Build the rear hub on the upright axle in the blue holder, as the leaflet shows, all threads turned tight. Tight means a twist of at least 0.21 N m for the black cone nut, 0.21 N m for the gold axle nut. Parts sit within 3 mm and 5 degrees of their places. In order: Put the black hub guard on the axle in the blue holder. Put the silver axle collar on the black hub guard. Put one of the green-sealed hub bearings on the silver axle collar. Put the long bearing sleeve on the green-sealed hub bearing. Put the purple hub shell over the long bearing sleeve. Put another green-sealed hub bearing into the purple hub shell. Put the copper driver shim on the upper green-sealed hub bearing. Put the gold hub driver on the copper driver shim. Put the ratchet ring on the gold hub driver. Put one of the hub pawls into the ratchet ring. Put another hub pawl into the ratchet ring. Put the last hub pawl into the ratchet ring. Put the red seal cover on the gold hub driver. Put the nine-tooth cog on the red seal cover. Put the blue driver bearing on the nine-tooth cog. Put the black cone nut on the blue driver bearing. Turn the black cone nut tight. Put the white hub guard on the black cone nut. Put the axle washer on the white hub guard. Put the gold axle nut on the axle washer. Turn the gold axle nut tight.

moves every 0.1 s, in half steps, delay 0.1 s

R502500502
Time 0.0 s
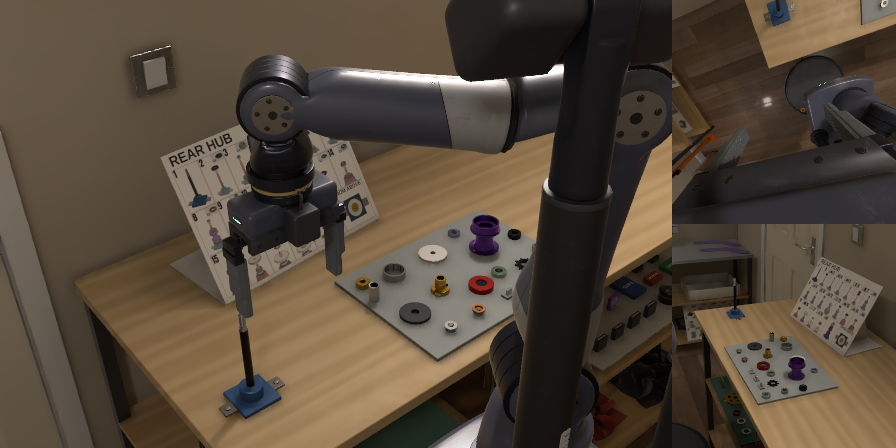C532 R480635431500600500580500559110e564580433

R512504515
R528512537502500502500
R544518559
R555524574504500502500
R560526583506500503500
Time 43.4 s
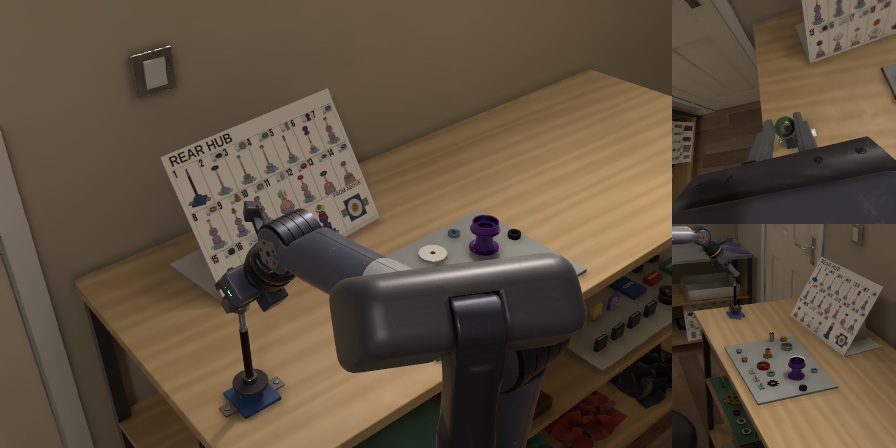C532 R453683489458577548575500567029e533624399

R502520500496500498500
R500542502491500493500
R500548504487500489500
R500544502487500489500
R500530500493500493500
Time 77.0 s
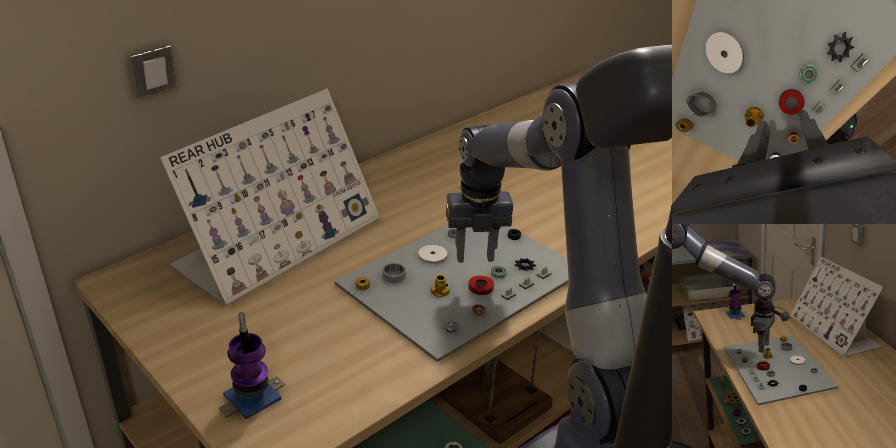C532 R561715558500600499600500491044e575612486

R565526549502526500500
R541534530502516500500
R519530512500508498500
R506514503
hold
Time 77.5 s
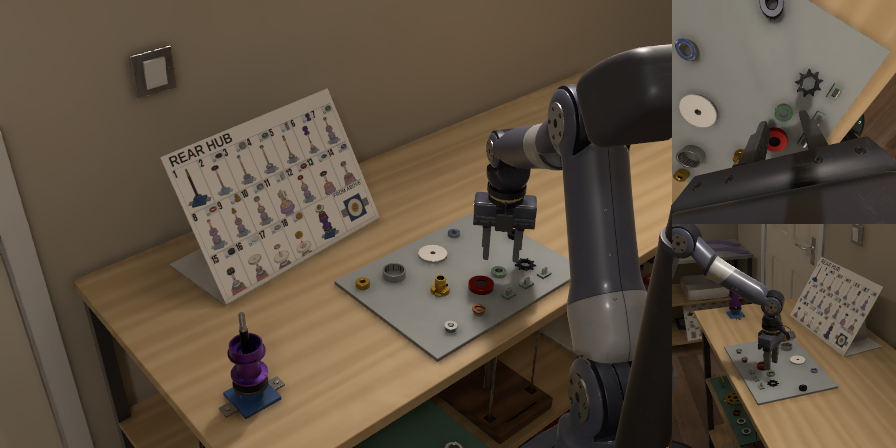C532 R569721564500600499598500480044e578616494

R500498500502500500500
hold
hold
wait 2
R498500496
hold
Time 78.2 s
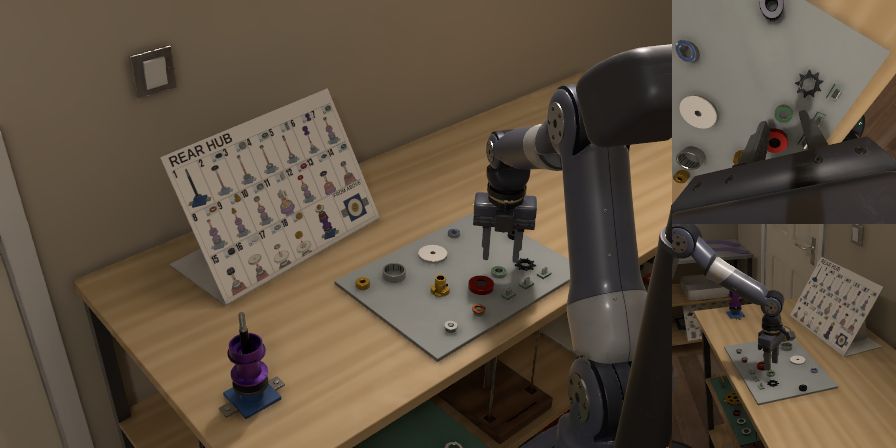C532 R568721563500600500598500480044e578616494

hold
hold
R500516500
R500532500
R500532498
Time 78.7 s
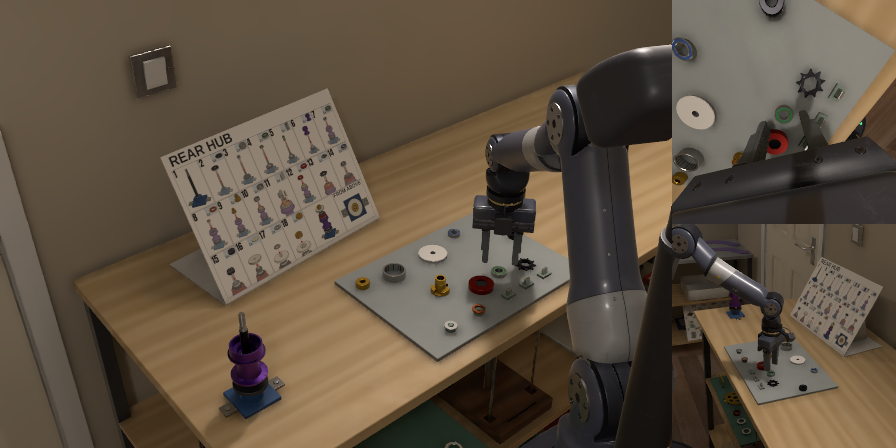C532 R568725563500600500598500480044e577617496

R500524498
R500516500
R500510500
hold
R502502498
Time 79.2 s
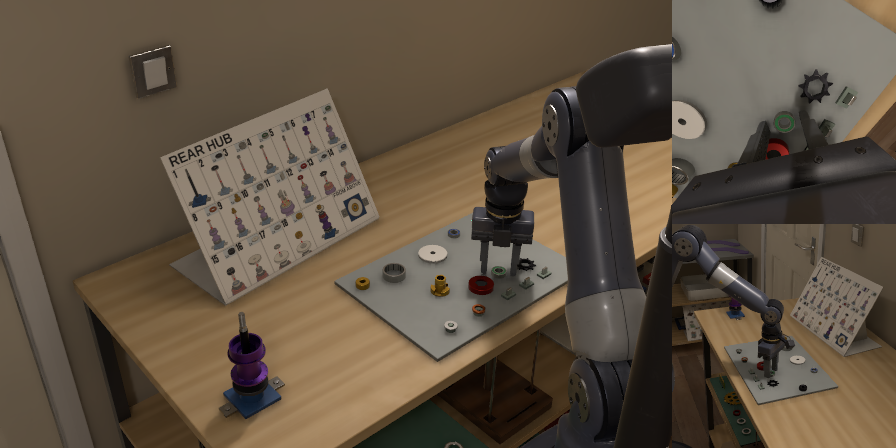C532 R568729563500600500598500480044e577618498

R502500498500500500460
R500498498500500500460
R500498500500500500462
hold
hold
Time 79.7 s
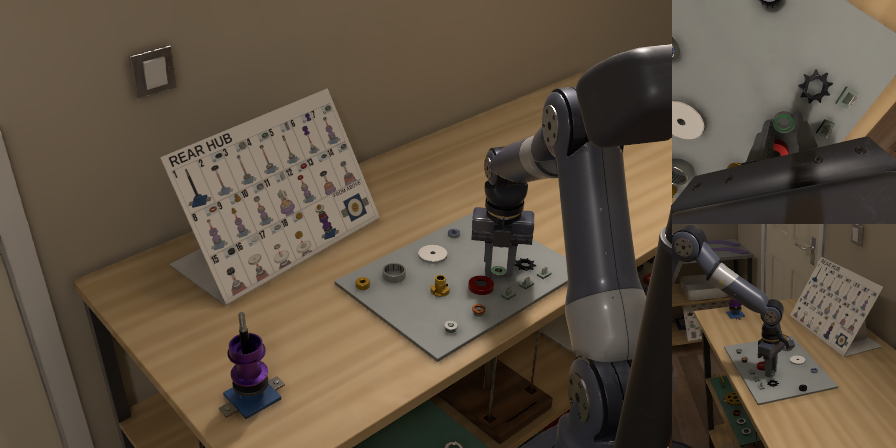C532 R568729564500600500598500480029e577618498

hold
R500476498
R497456494500498500500
R473454469500488500500
R448466442500476500500
R433478427500470500500
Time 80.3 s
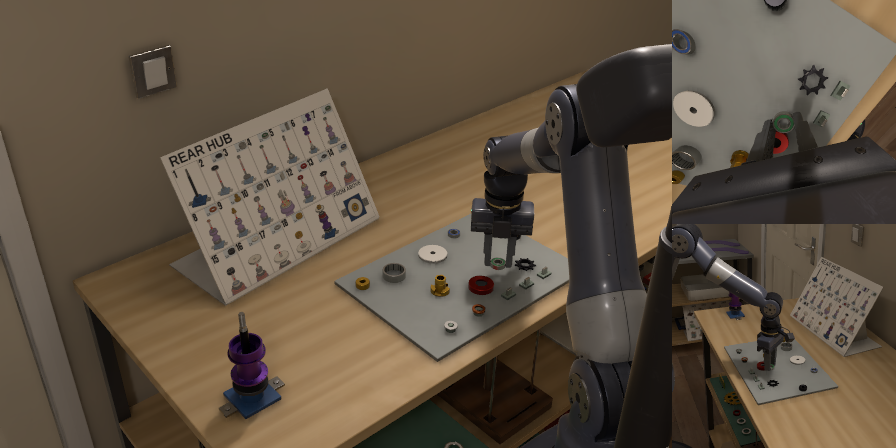C532 R564721559500600500599500486029e576613489

R430490422500468500500
R426494418498468502500
R426494420498468502500
R426492420498466502500
R425490424500466500500
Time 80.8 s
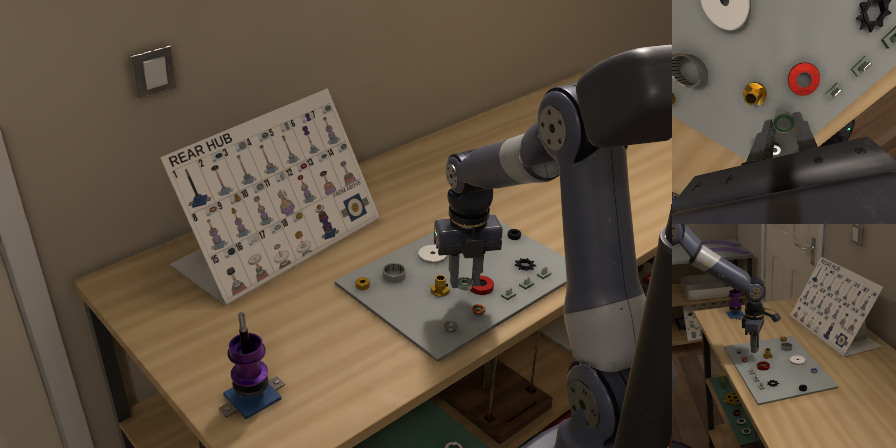C532 R544719538500600500599500516029e570608476

R421486428500468500500
R419482431498468502500
R418474435498468502500
R416470441498468502500
R411464447500468502500
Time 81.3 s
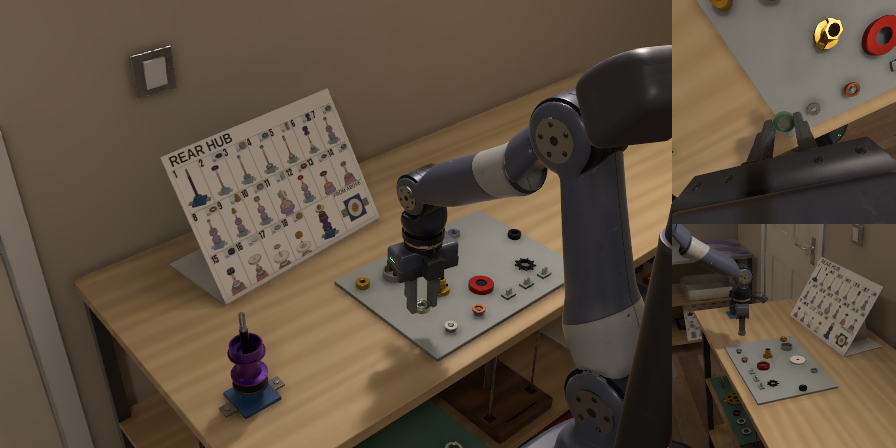C532 R522714519500600500589500546029e565606466

R412458453500470500500
R412452457498470500500
R413450463498470502500
R411448467500472502500
R411446467500472500500
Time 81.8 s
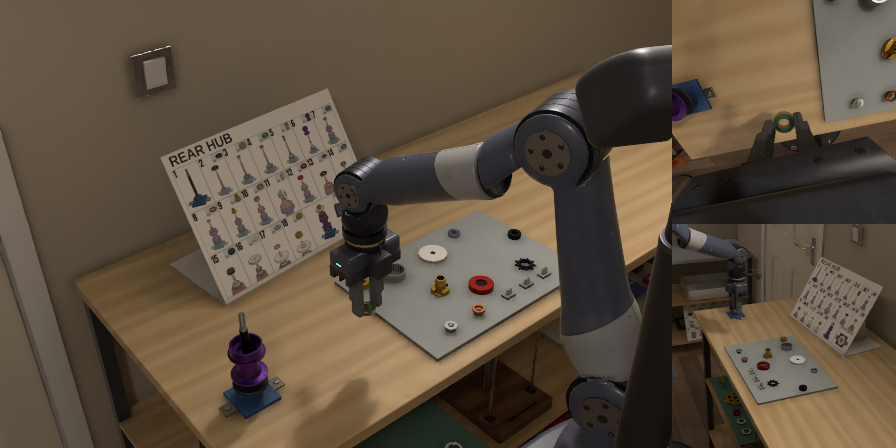C532 R498702507500600500572500570029e558607463

R411446469498472500500
R413446469498472502500
R411448467500472502500
R411452463500472502500
R410462459500470500500
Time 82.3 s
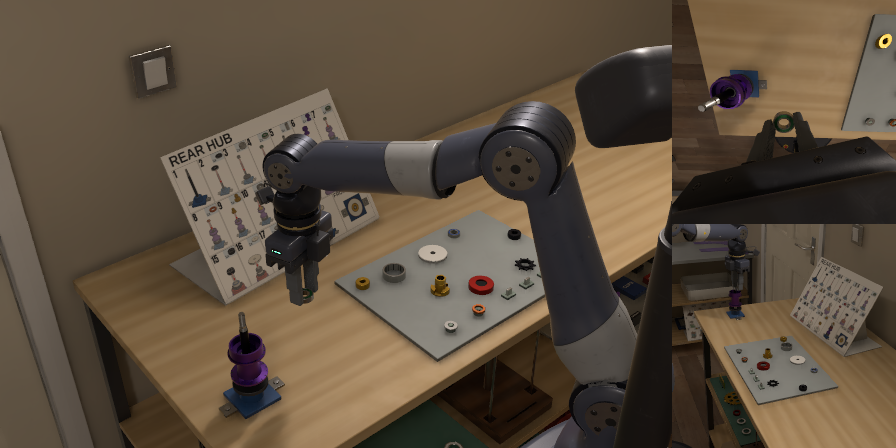C532 R473687498500600500551500586029e546612463

R414474455500470500500
R432492461500476502500
R455508471500482502500
R479508486
hold
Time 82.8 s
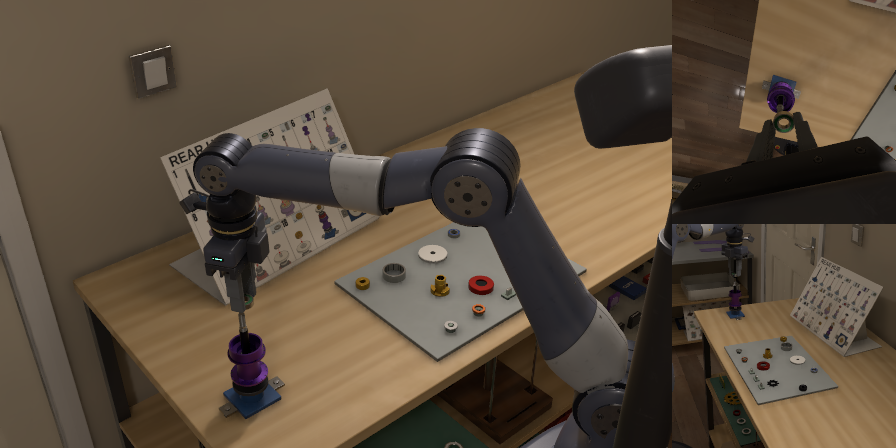C532 R454684488501600500531500595029e534619462

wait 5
R504498500
hold
R504498502
hold
R504498500
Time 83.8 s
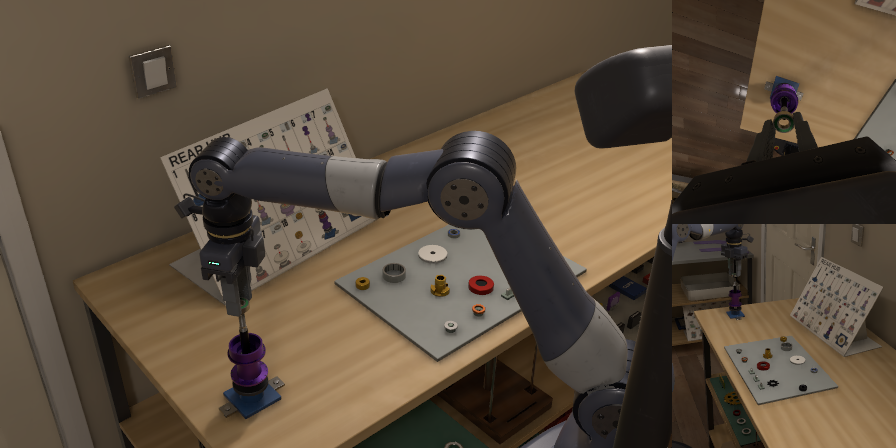C532 R454684488500600500531500595029e534619462

R502510500498500498500
R502528500497500492500
R502542500495500487500
R500544500495500485500
R500536502495500487500
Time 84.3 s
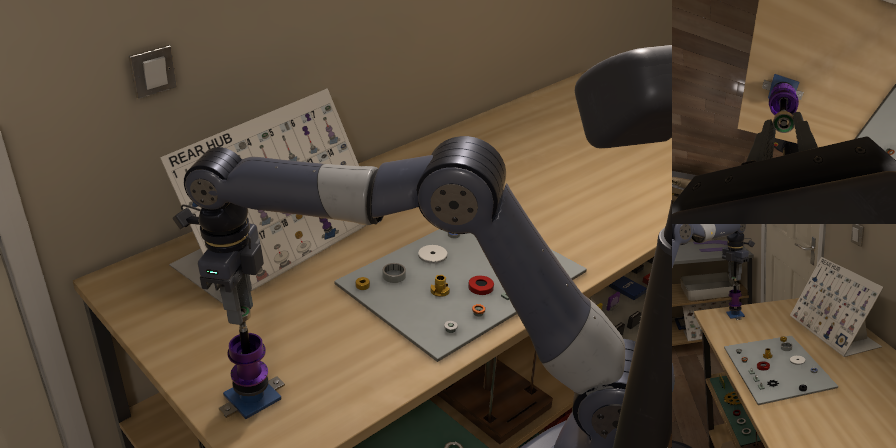C532 R454691488507600497531500595029e528623464

R502522500
R504508500
R506500499
R508500499503500506500
R504504500506500519500
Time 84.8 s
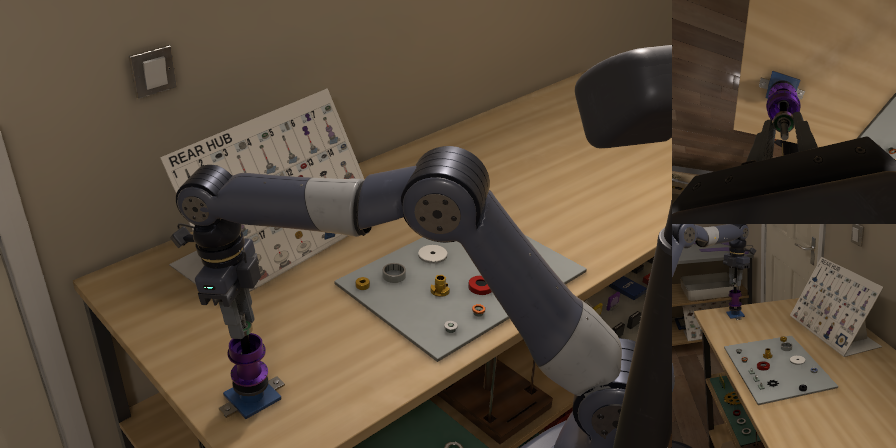C532 R455696488509600497531500595029e528623464

R502504500508500521500
hold
hold
hold
R502514500
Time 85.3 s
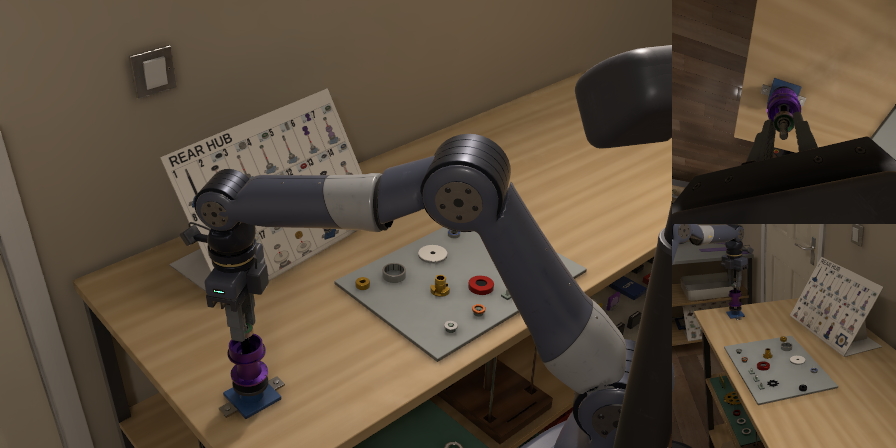C532 R455697488500600500531500595029e532620462

R502530500498500498500
R502530500
R504518500
R504508500500500500500
hold
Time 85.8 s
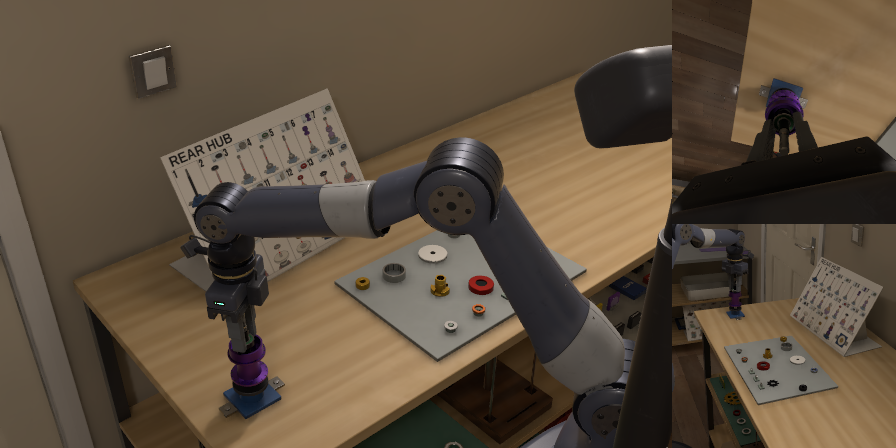C532 R455703488502600499531500595029e531621463

R502498500
hold
R502498500500500500511
R502498500
hold
hold
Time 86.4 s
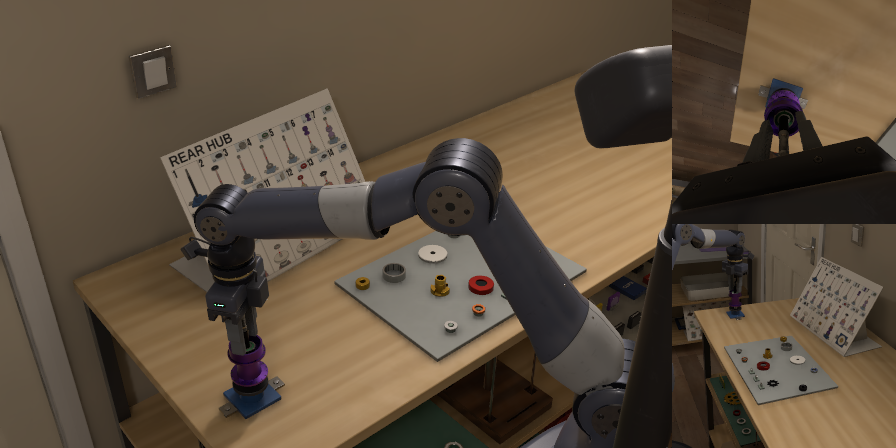C532 R454703488502600499531500595040e530622463

R502494500
R502476500
R504458500
R504450500
R502456500
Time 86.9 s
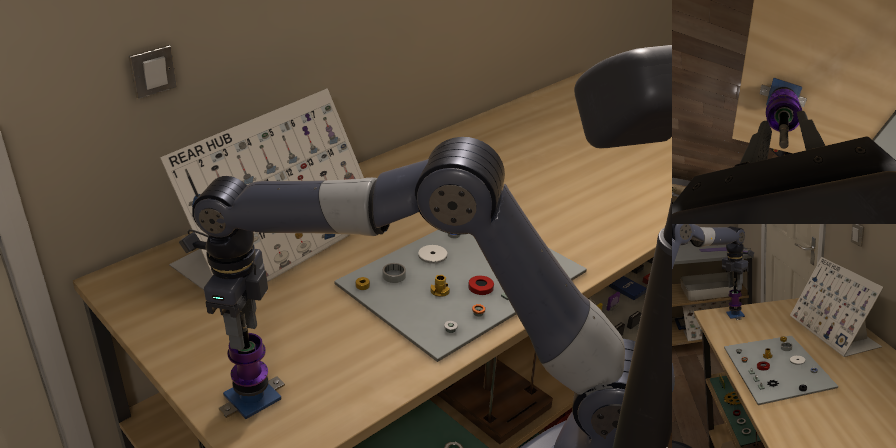C532 R455696489502600499531500595040e532620463

R502472500
hold
hold
hold
R502518500500500502523
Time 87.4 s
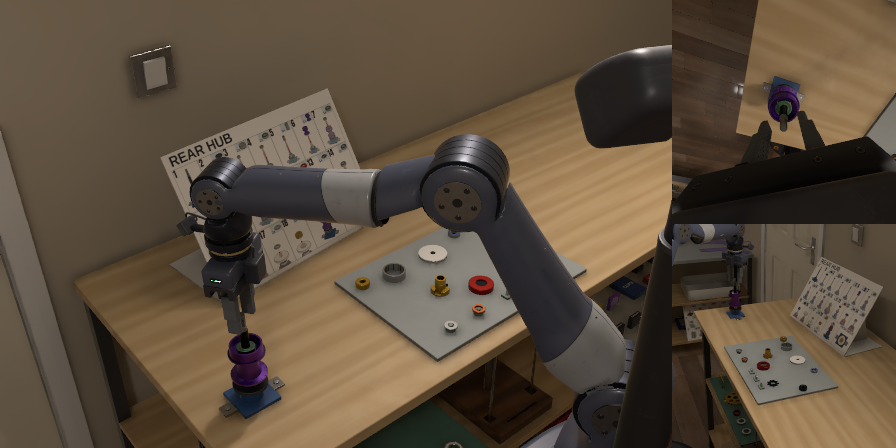C532 R454693489502600499531500595040e532620462

R502538500
R504544500502500502500
R504540500
R502530498
R502520500500500502500
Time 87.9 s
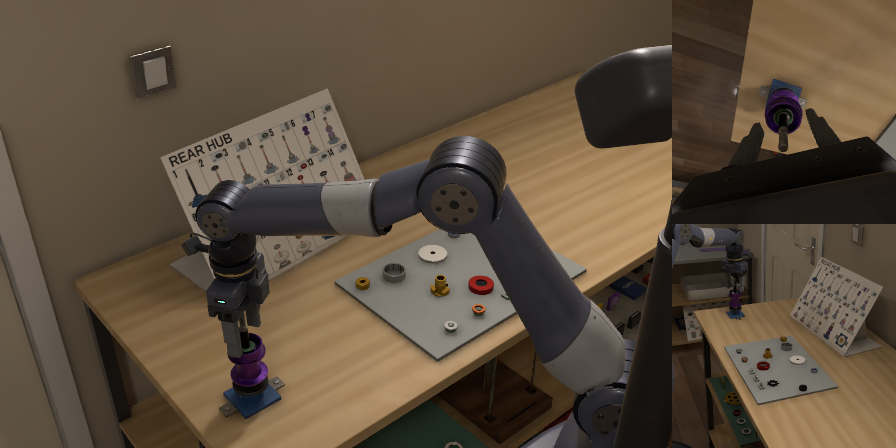C532 R454703488501600500531500595063e531621463

R502514500
R504512500
R502508500
hold
hold
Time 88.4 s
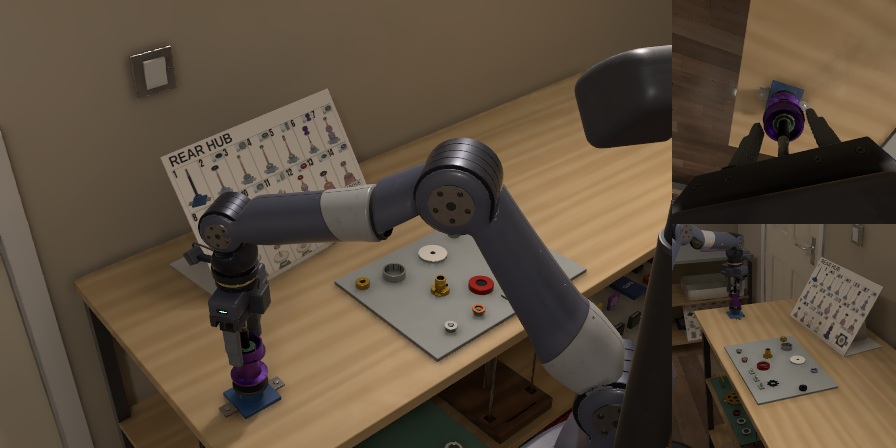C532 R455706489500600500531500595063e531621463

R504498500500500500460
R504498500500500500460
R502498500500500500460
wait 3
R504498498500500500460
R504498500500500500490
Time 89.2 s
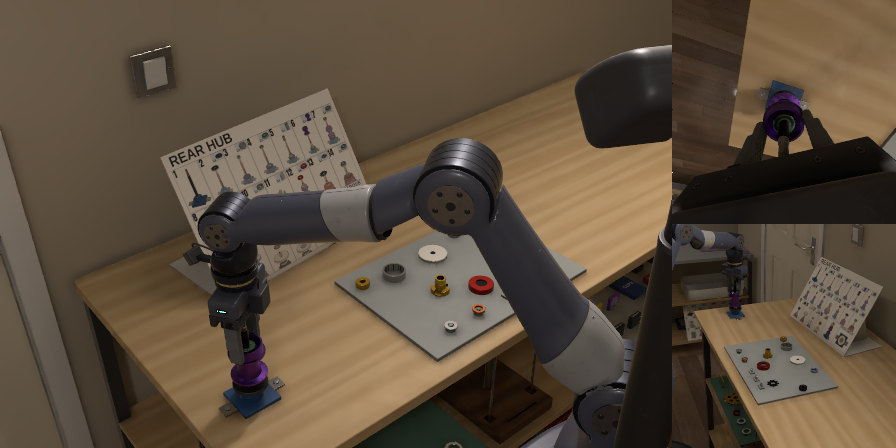C532 R455706488500600500531500595052e531621463

R502498500500500500490
R502498502500500502490
hold
R500498500500500500500
R500498498
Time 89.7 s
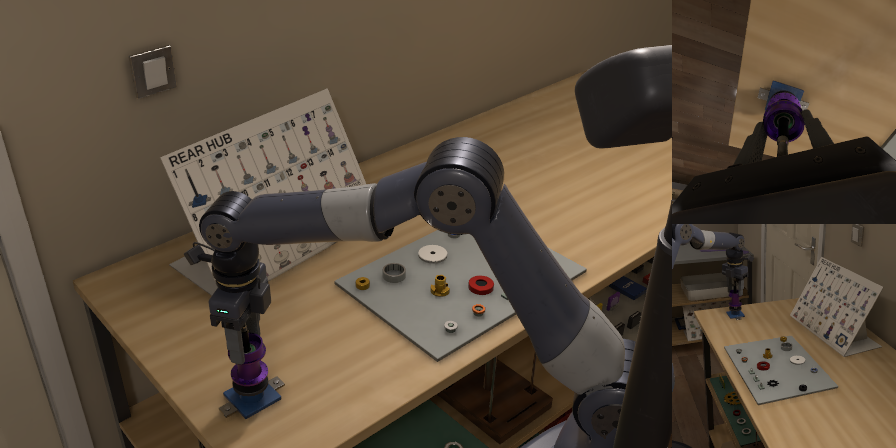C532 R454706489500600500531500595052e530621463

R502498496
R506498499
hold
R504498502
R502498502
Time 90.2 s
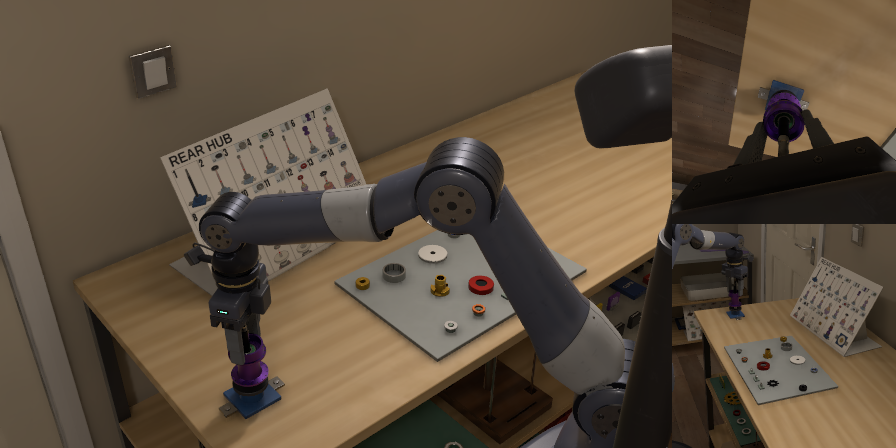C532 R455706488500600500531500595052e531621463

R500498502
hold
R502498498500500500511
hold
hold
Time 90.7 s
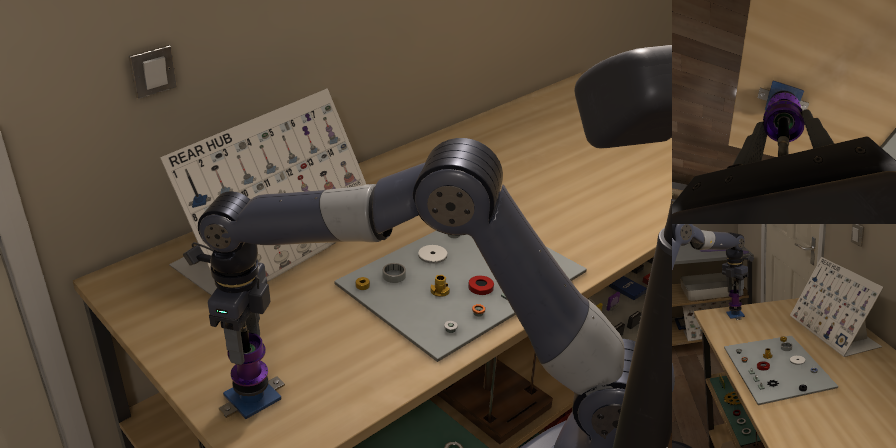C532 R454706488500600500531500595062e530621463

hold
R504494500
R504472500
R502448500
R502440500
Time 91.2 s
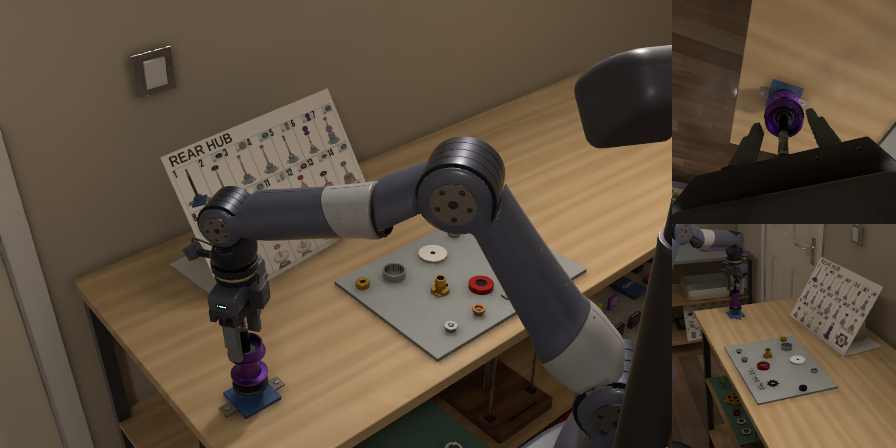C532 R454698489500600500531500595063e532620462

R502450500
R502470500
hold
hold
hold
R532504499500506500475
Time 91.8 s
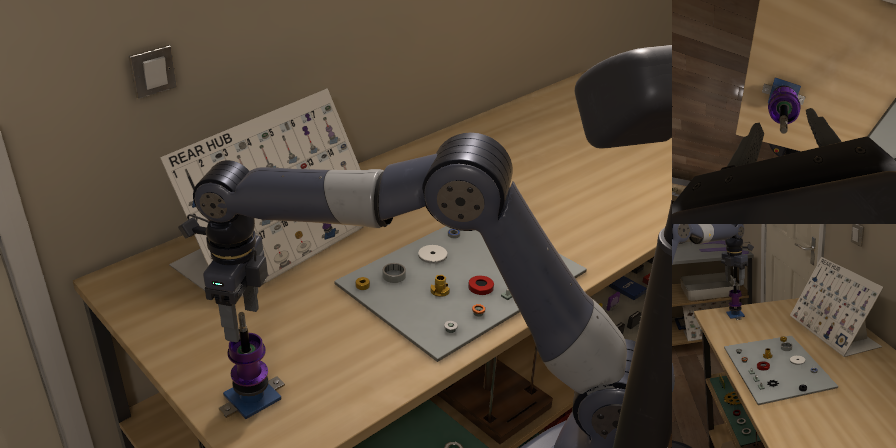C532 R454693488500600500531500595063e533619462

R564508501500512500500
R588510501500516502500
R602514500500520500500
R608516503500522500500
R605516511500522500500
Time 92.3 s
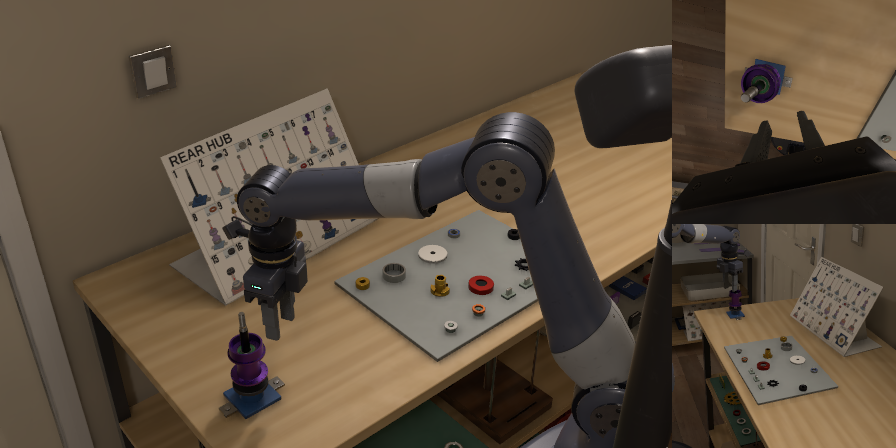C532 R475697489500600500544500590038e551609459

R604516521500522500500
R602518529500524498500
R599520538500524498500
R596520546500524500500
R593520554500526500500
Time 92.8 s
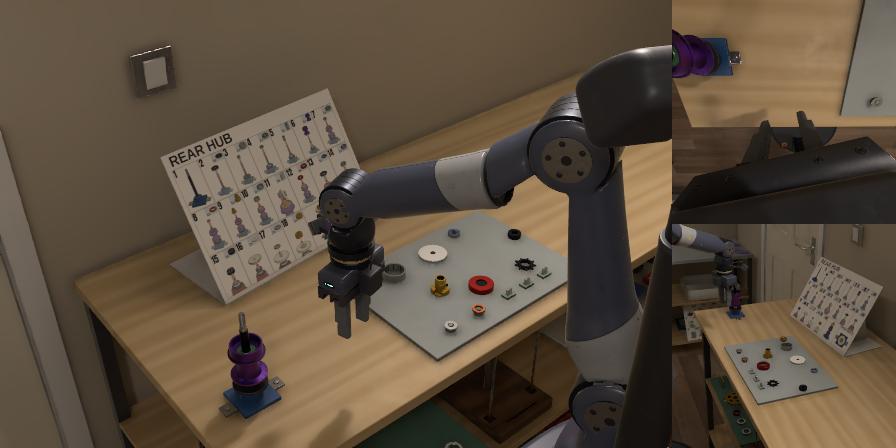C532 R502702496500600500563500578038e567604457

R587520557500526498500
R584520561500526498500
R584520565502526498500
R584520567502526498500
R584520567500526500500
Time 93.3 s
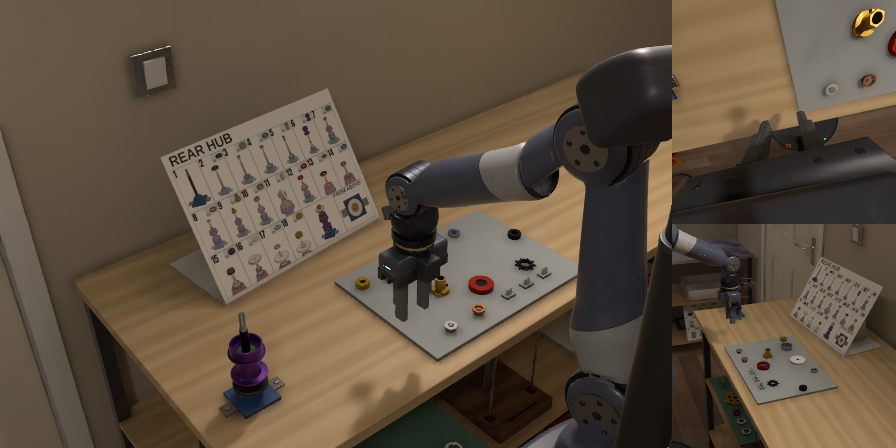C532 R526708512500600500580500560038e573603460

R582520565500524500500
R584522567502526498500
R582524567502526498500
R576526562500524498500
R554534544500516498500
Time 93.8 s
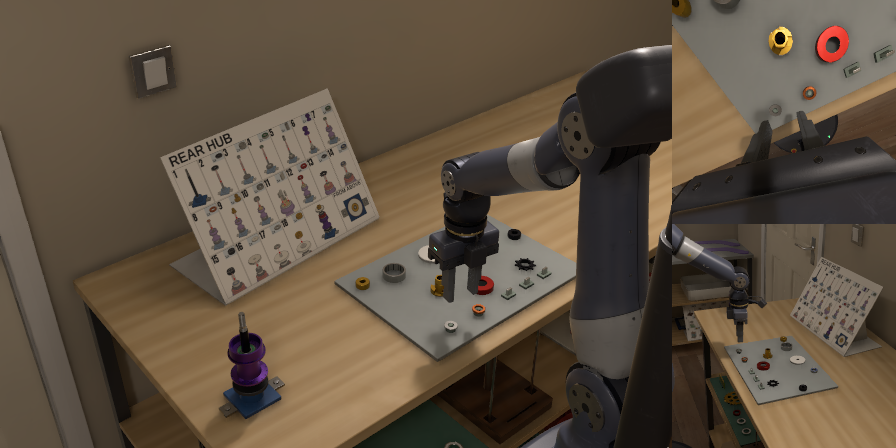C532 R550715531499600500593501537038e575605469

R530538525502508498500
R513524511
hold
R500500500500500500500
hold
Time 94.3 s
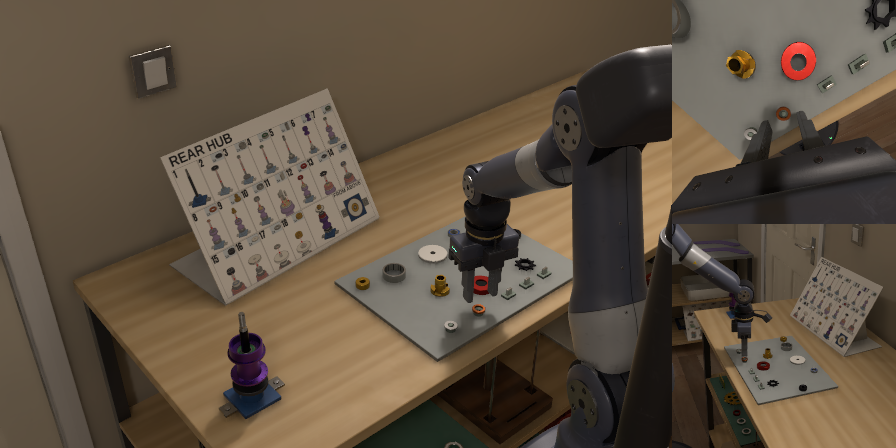C532 R554720534500600500594500534038e575607474

R500502500
R502514500
R502528500
R500530500
R500522498
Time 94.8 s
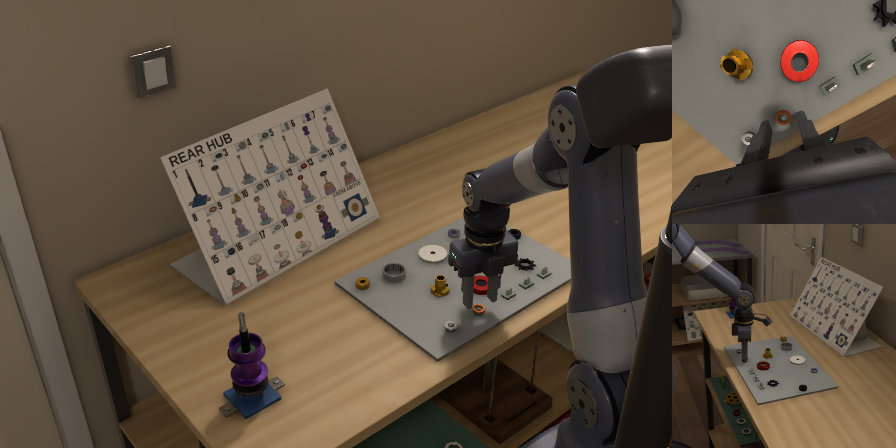C532 R554725534500600500594500534038e573608477

R500514498
R502510500
hold
hold
R500500498500500500462
